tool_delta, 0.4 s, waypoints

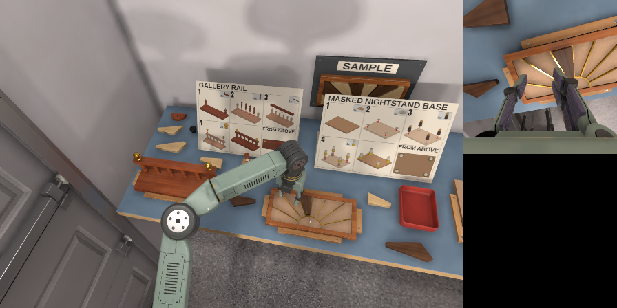R 95 962 499, 1 100 1, 89 0 -45, 48. Base. Camera 1047, -9 81 58, 99 12 0

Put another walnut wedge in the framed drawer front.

R462391496499499578500 B500500500
